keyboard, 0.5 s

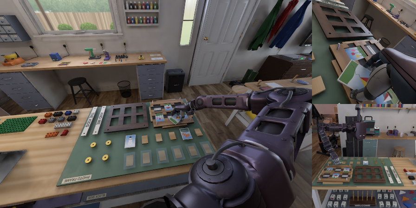R 125 490 432, -19 97 -13, -66 -3 75, 35, tips 12 6 104, 12 71 105, 5 36 58, -9 34 52, -18 34 46. Base. Camera 567, 0 65 76, 100 0 0

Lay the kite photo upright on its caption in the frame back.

> d10 f1 w37 e27 j1 x15
